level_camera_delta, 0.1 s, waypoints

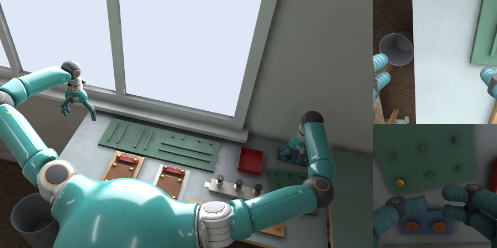R 504 1055 852, 0 100 -1, -98 0 21, 14, tips 0 -16 130, 12 15 131, -12 15 130. L -381 1028 1037, -1 100 1, 97 1 -24, 106, tips 0 62 145, 12 -61 147, -12 -61 147. Base. Camera 1158, 5 71 70, 100 -7 0

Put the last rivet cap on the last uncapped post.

R527504503500494500501i500500500m500500500 L501499499500500500501t500500500i500500500m500500500 B500500500
